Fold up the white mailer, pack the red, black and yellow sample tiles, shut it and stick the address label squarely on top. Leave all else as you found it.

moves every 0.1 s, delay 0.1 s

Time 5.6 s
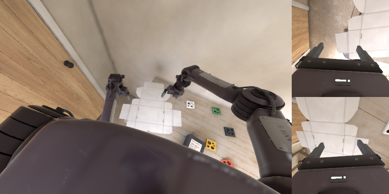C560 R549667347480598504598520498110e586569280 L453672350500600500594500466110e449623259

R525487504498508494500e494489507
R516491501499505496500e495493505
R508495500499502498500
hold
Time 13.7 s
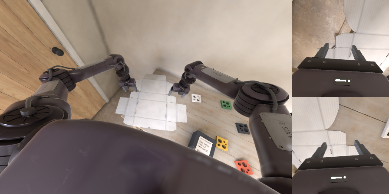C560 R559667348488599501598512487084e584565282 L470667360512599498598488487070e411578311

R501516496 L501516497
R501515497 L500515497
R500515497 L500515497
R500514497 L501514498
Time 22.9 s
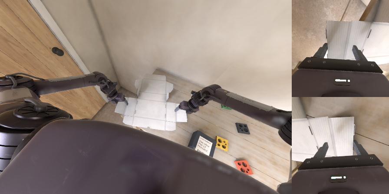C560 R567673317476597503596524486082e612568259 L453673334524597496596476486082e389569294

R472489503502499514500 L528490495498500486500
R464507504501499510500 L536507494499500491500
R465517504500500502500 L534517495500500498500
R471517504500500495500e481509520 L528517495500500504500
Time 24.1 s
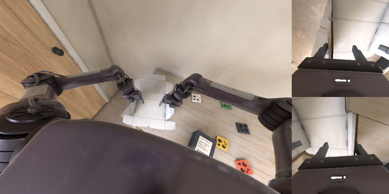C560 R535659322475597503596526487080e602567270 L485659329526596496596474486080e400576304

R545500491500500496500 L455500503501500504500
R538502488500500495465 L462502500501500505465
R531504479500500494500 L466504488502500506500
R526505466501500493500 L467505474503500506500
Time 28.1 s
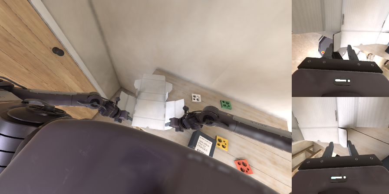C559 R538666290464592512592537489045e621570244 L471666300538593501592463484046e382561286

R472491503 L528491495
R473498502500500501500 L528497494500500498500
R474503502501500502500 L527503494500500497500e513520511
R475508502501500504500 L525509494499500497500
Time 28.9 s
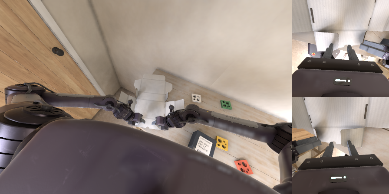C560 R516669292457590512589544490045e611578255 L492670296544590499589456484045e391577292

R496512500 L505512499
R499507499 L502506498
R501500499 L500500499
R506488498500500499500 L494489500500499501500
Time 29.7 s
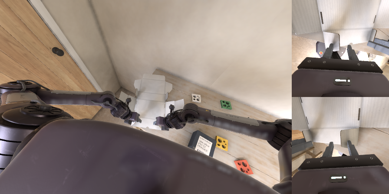C559 R521666292473594518595530490045e610577258 L482664298531595499592470474045e389574293

R528499489513506472500 L486494530499505513500
R522503494519504482500e485517505 L502499544496499511500
R514505499524502492500 L507501554494496511500e540514536
R512505499525501496500 L510503556492495510500e545501541
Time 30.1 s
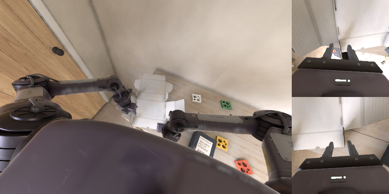C560 R532666289505590542599501486045e602579266 L476662314512599495594487468045e397575300

R510504502524500496500e476469535 L510507556491494508500e548491540
R507502503516500497500e476478528 L508509555491493507500e550486537
L507509552491493506500e554485533
L507508547493494505500e556486527
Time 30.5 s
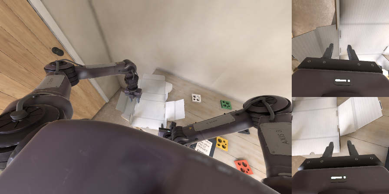C560 R535667290510574566599500486045e595571274 L480666338501598481597495478045e416573317

L506506537495496505500e552490518
L505505530495497504500e553495512
L504506527495497503500e558499507
L502505523496498502500e556502501
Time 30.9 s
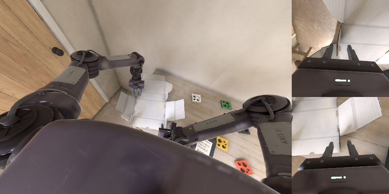C560 R534667290510575566599500486045e594571275 L482669355496596471599499484045e439568325

L500506515496499502500e556509494
L501503511497499501500e556513488
L503498507500500500500e535510490
Le513505495
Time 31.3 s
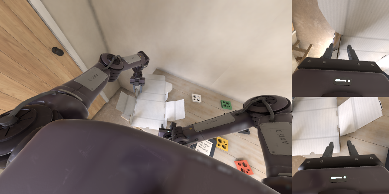C560 R534667290510575566599500486045e594571274 L483671362495594465599500486045e462570324

hold
hold
hold
hold
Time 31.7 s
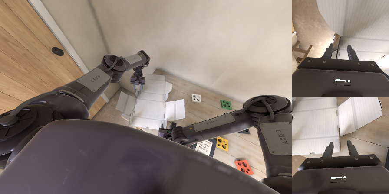C560 R534667290510575566599500486045e594571275 L484671363495594466599500485045e465571323

hold
R501500500
hold
R500499500
hold
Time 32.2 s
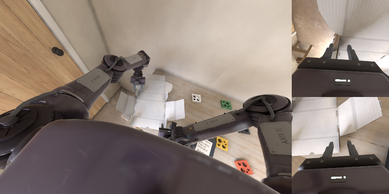C560 R535667290509575566599500486045e594570275 L483671363495594466599500485045e465571323

hold
R497503503500500500471 L497503493500499500471
R496506507501500500460 L496506491500499499460
R497504506501500500460e497499502 L496504493500500499460
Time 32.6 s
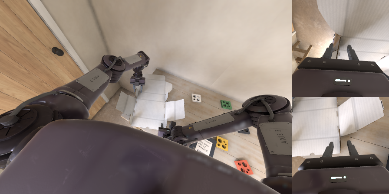C560 R534668292509575566599500486045e593571275 L483672362495594466599500486045e464572323

R498501502500500500460 L498500496500500500460
R500500498500500500463 L500498496500500500461
R501500498
hold
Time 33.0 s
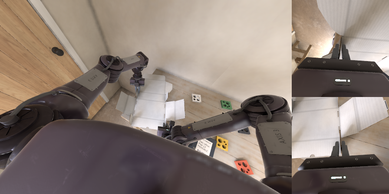C560 R533669293510574566599500486003e593571275 L483673361496594466599499486004e462572323

R500499500498500500500 L498499496
R499497503490499501500 L497499494504500500500
R499495506481499503500e533518464 L498496494508500499500
R501494509477500504500e521521469 L500495494512500498500
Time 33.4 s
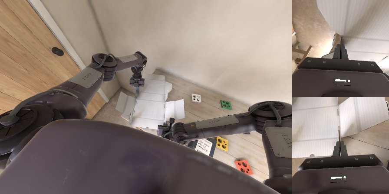C560 R533668294508581558599500487002e598573271 L482673360496595470599500486003e456571325

R502495512474501504500e503511491 L500494494515500497500e448497497
R502496514471501504500 L500493494517500497500e449500491
R502497516468501504500 L500493492521501496500e452498489
R503499517467501505500e477485527 L500492490524501496500
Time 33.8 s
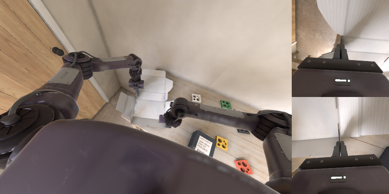C560 R535666299503598519599499487002e602578266 L482670359498600495599501487003e432569325

R503502519476502505500e478481526 L500492488527501495500
R503507520488502503500e481486519 L500493487528501495500
R503513521e485497511 L501494485528501495500
R503517520e488502507 L502496484527502495500
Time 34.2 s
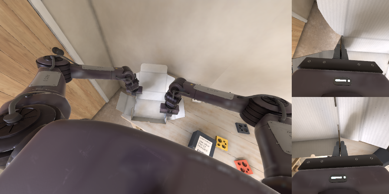C560 R536666306498599486599500487003e593571276 L481667355504593537599500488003e414567318

R502518516e490506504 L502497485522502496500
R501518512 L502499486516502497500
R501517509 L502500486514502497500
R500516506502501499500 L501503484509501498500
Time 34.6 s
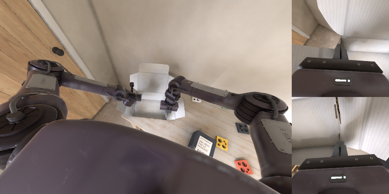C560 R537670313498599486599500487003e590571278 L481666351508575565599500488002e406568312

R500515504 L501506482504502499500
R500513502 L501510482501502500500e509506504
R499511500 L501514481501502500500e509512502
R499509500 L501521481499503500500e508517499
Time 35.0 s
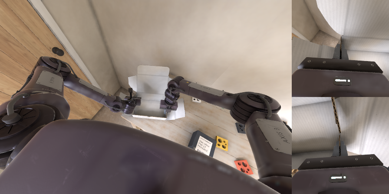C560 R537673315498599486599500487003e587573279 L480666347508567574599500489003e410568316

R499509499 L502526484e505519496
L502524489e500516494
Le498510495
hold
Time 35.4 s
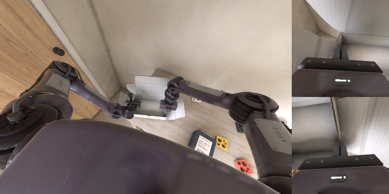C559 R537674317498599487599500487002e586573281 L480671343509566574599500488003e415573317

hold
R499507499501501500505 L502510499498502500505
L502511499e497508495
L502512498e496510493
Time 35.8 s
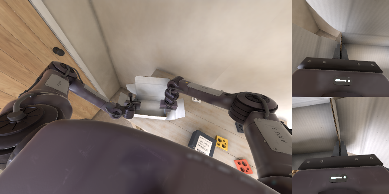C559 R537674316498599486599500486002e586573280 L480671343509567574599500488002e414573317

Le497509494
hold
L502509499
hold
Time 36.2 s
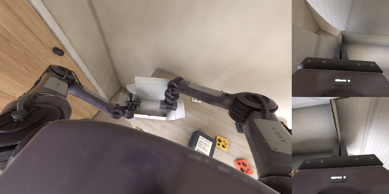C559 R537675316498599486599500486003e586574279 L480673342509568572599500488003e411575314

hold
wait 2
R499504499502500500517
hold
hold
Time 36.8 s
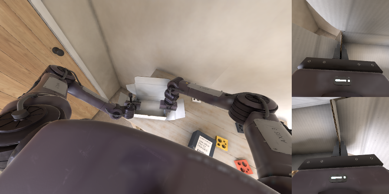C559 R537675316498599487599500487003e586574279 L480673342509569572599500488003e411575313

hold
hold
hold
R501493500
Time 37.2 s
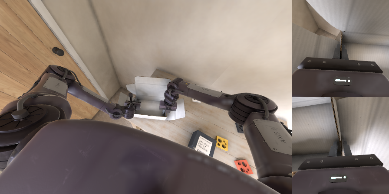C559 R537676316498599488599500487019e586574279 L480673342509569572599500488003e411575313

R501480501
R505467504501500501500
R512458507502500503500e521476496
R525459509505500507500e534467489
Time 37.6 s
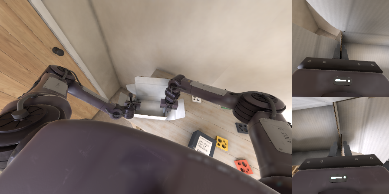C559 R538668316498599489599501486019e589570279 L480673342509569572599500488003e411575313

R539467509507499510500
R550478505507499510500
R556488500505499507500
R556496496503499505500
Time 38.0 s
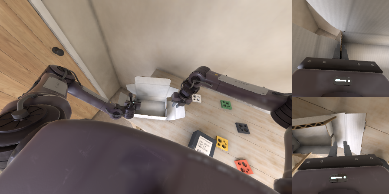C559 R553653320485599498598514488019e608559268 L480673342509569572599500488003e411575313

R555500494502500504500e524492469
R541511495502500508500
R516526499503500516500
R493538500503500523500
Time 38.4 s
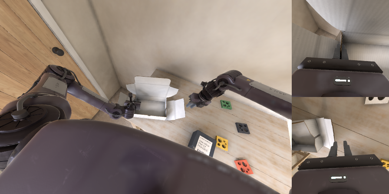C559 R575653319476597502596524489019e619557254 L480672342509569572599500488003e410575313

R477542502503500527500
R470535503503500525500
R470519503503501520500
R470499503502501513525
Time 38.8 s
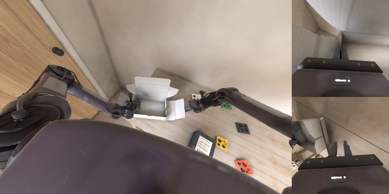C559 R568670319442581506581558491019e616571252 L479672342509569572599500488003e410575313

R469483502
R469477503
R471480503
R469486503
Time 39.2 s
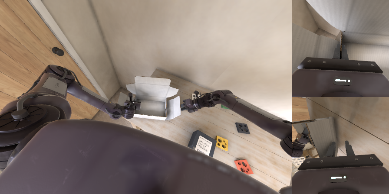C559 R555665321433574508574567492037e615574251 L480673342509569572599500488003e410575313

R465492504
R462495504500499499500
R462495503499499495500 L502507498501502500505
R463499503500500486500 L505507497501503499505
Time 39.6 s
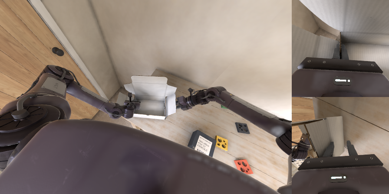C559 R543661322434575508575566491042e613575254 L478673343508569572599500489005e409575313

R470506502503503475500e484495525 L509507497501505498505
R478511502508505468500e481494527 L512507495501506498505
R480514503514506464500e474498532 L515507494500507497505
R499500502498499503500e501501498 L499501500499500499505
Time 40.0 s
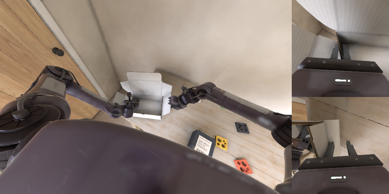C559 R537661323459590515590542490039e610572260 L475673345503568573600503493014e409575314

R502491504 L494501500499500500505
R506494502497499510495 L500501499501502500505
L502501498501501500505
hold
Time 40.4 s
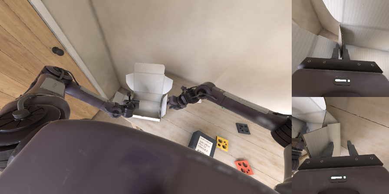C560 R538660322456589512588545489044e611573257 L475672344503569572600503493009e408575311

R500499498501500499500
L501501498501501500505
R501500500500500500506 L502501498501501500490
R504501500
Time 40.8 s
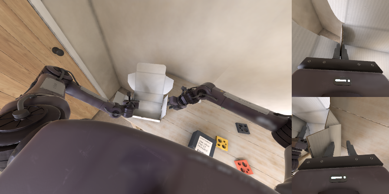C560 R538660322457589513589545490039e612573258 L475672344502569573600503494003e409575312

R508501498
R517501496 L503502498
R525501496499499499500 L504502498501502499500
R534500495497498498500 L508502498
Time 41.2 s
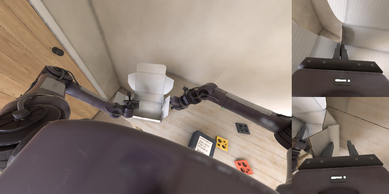C560 R542661321457589513589545490045e613572255 L475672344503569573600503493002e409575312

R540498495496498498500 L510502498501502498500
R546494494496498498500e509485493 L512502498
R548488494497498497500e510482492 L512502498501502498500
R543476497498499495500e509480494 L512502497
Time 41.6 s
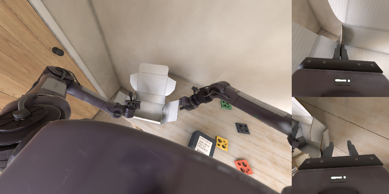C560 R559660319459591507590542490045e617568252 L479672343505569572600502491002e410576312

R534464502498500492485 L512502497501501498500
R510464511498500488500 L509502498501501498500
R484471519498500485500 L504502499
R461481524498500485500e468485549 L502502500502501498500
